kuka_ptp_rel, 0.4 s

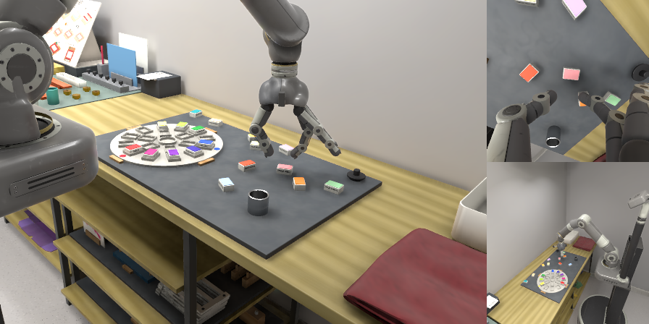R joints -4 40 -22 99 2 50 23, 615 -137 88, 0 -6 -100, 50 -86 6, 39, tips 0 -32 175, 30 119 162, 0 30 178, -30 124 157. Torso joints 781. Base. Camera -212 -668 492, 72 56 -41, 63 -77 4

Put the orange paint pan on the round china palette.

PTP_REL {A1 7.66, A2 1.86, A3 2.68, A4 -0.62, A5 0.11, A6 -3.08, A7 -10.85}
GRIP(39.3)
